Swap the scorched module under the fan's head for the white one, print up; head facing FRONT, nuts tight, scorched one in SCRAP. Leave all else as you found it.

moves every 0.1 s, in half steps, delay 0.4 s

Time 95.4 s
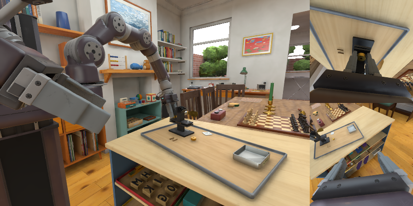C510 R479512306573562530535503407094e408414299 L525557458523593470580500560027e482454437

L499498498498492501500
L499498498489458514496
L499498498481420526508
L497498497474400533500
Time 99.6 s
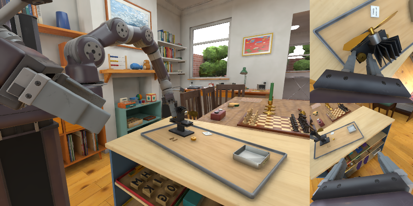C510 R479512306573562530535503407094e408414299 L526556458523593470482474405033e484451440

L499494496504522493500
hold
hold
L499498498500498500495
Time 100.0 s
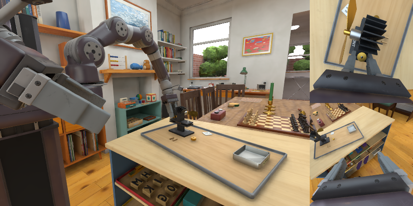C510 R479512306573562530535503407094e408414299 L526556458523593470423499437033e484451439

hold
L499498498500500500495
hold
L498498501500500500495
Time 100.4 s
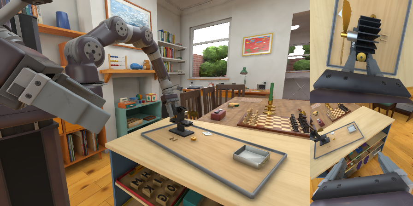C510 R479512306573562530535503407094e408414299 L526556458523593470420500440033e484451439

hold
L498496499
L499492498
L499486498500500500505
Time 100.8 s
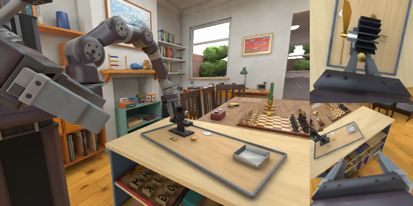C510 R479512306573562530535503407094e408414299 L526556458523593470420500440025e484451439

L498480499
L498478499
L498484499
hold
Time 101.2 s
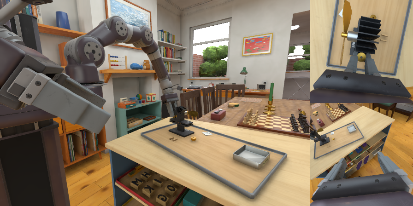C510 R479512306573562530535503407094e408414299 L526555458523593470420500439024e484451439

hold
hold
L486492494
L472486489
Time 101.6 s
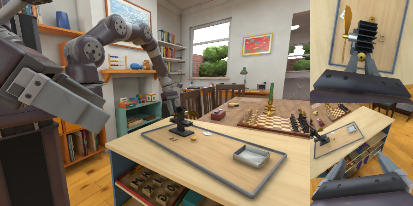C510 R478512306573562530535503407094e408414299 L526552458523593470420500439024e483448438

L460484485
L451490481
L446518480
L443548477
L448576480
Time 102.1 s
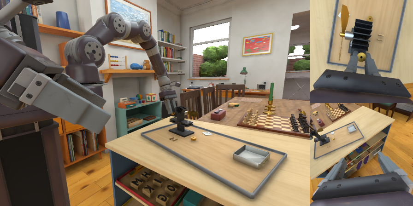C510 R479512306573562530535503407094e408414299 L522550457523593470420500439024e482445438

L453588482
L465580487
L481562491
L493538496
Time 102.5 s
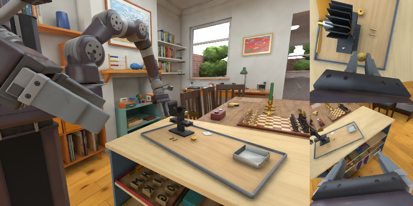C510 R478512306573562530535503407094e408414299 L511557452523592470420500440024e477444438

L495522497502500499514
L498508499
hold
hold
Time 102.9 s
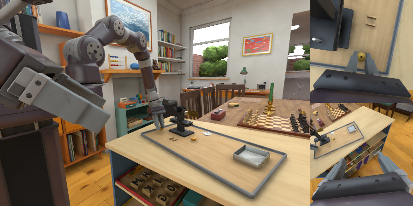C510 R478511306573562530535503407094e408414299 L505573450523592469420499440024e476456443

hold
hold
L500486500
L500472500
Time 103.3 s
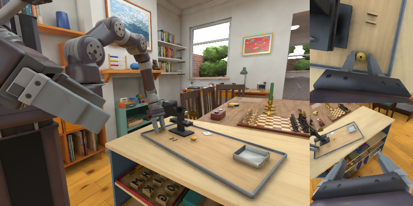C510 R478512306573562530535503407094e408414299 L505575450523593470420500440038e477459443

L502450499
L504430499502500501518
L510414497503500503500
L516402497504500505500
L520400496506500505500
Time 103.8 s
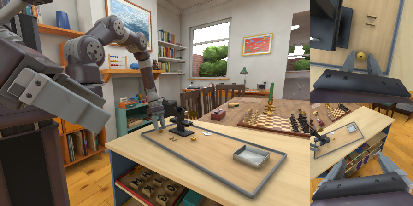C510 R479512306573562530535503407094e408414299 L505571450523593470420500440038e476456443

L524404497508500506500
L532420497509500508500
L543438496512500511500
L555460496517500514500
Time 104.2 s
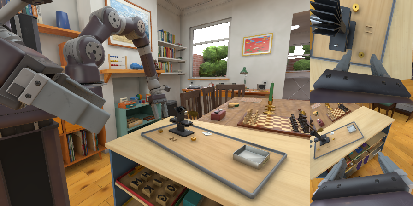C510 R478512306573562530535503407094e408414299 L508553450521594473420500439056e475441437

L565476496521500515500
L571488494522500517500
L569496492522500517500
L553498495518500511500
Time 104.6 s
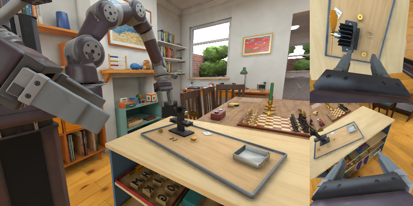C510 R478511306573562530535503407094e408414299 L515537450514597481421500439056e477429428

L532498497512500505500
L512498499
hold
L498498501500500500500
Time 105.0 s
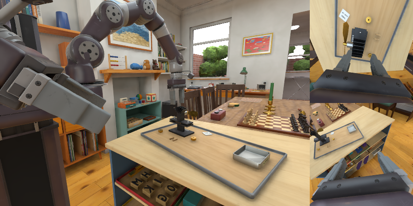C510 R479512306573562530535503407094e408414300 L530535449502600497421500439056e487430420

hold
L498498499
hold
hold
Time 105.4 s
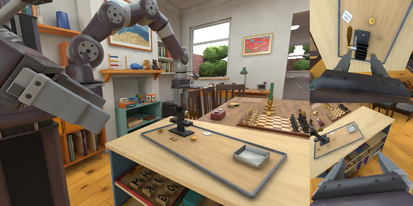C510 R479512306573562530535503407094e408414299 L533535448501600500421501439056e491431418

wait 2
L498508499
L498522499
L498534499
L498538499
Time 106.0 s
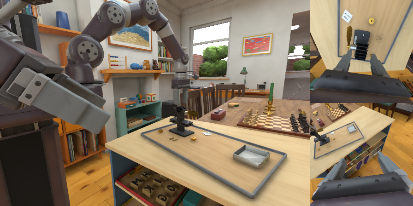C510 R479512306573562530535503407094e408414299 L533535448500600500421500439056e491431418

L498534499500500500500
L498526499
L498514499
hold
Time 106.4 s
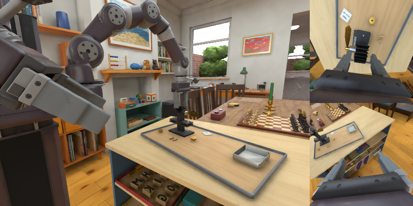C510 R479512306573562530535503407094e408414299 L533541448500600500421500439056e492434419

hold
L498496499500500500460
L498496499500500500460
L498498501500500500460
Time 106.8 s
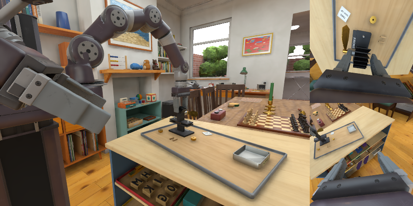C510 R479512306573562530535503407094e408414299 L533546448500600500421500439056e494438421

L498498501500500500490
L498498501500500500490
L498498499500500500490
hold
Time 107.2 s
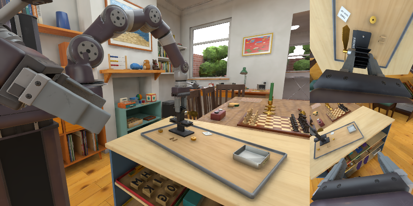C510 R479512306573562530535503407094e408414299 L533546448500600500421500439038e494438421

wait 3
L498486501
L498474501
L499462498
L498456494
L500458485
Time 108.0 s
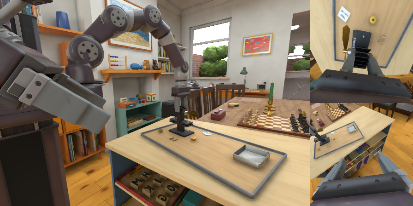C510 R479512306573562530535503407094e408414299 L533546448500600500421500439038e494438421

L498466473
L500478465
L502488456
L502506435
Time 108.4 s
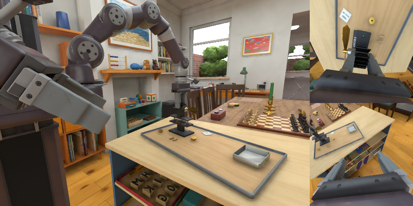C510 R479512306573562530535503407094e408414299 L533539448500600500421500439038e492434419

L504522415
L506534407
L506540405
L503544403
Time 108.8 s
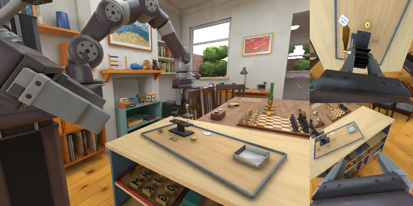C510 R479512306573562530535503407094e408414299 L533535441500600500421500439038e491429414

L503546403
L502546408
L503546410
L503540424
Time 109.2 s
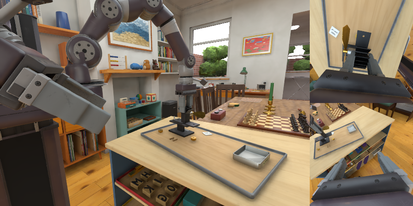C510 R479512306573562530535503407094e408414299 L535542422500600500421500439038e495430405

L502532443
L499530469
L498530486
L497524497
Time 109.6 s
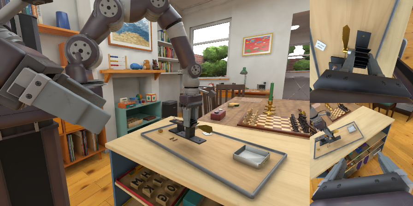C510 R479512306573562530535503407094e408414300 L537552402500600500421500439038e501436395

L498516499502500499516
hold
hold
L498498501
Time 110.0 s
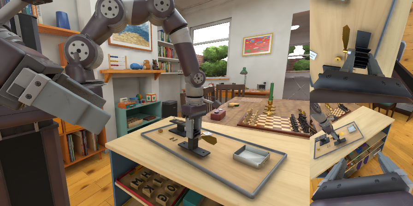C510 R479512306573562530535503407094e408414300 L537560394500600499421499439038e505441390

hold
hold
hold
hold
